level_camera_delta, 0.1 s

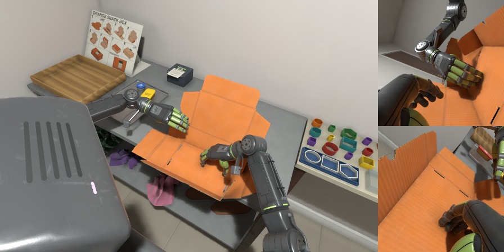R 136 707 477, -1 100 1, -87 -1 49, 73, tips 15 1 124, 21 90 125, 4 89 125, -12 91 121, -27 91 109. L -11 634 624, 70 71 7, -57 50 65, 84, tips -4 6 121, 21 -92 126, 4 -95 125, -12 -93 121, -28 -94 107. Base. Camera 1564, 4 70 71, 100 -6 0

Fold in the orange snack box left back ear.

R501517497498500500497t498507501i500500500m498508502r500500500l500502500 L514500464493494496486t518483505i500502500m500502500r500500500l500500500 B500500500
